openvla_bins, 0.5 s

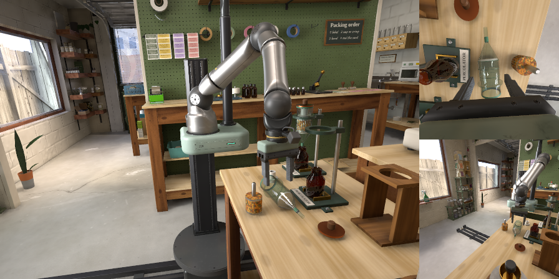R 206 119 706, 7 98 21, -95 13 -28, 68. Base. Camera 394, -5 -96 -27

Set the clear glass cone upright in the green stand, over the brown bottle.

118 106 154 128 128 128 191 128 128 128
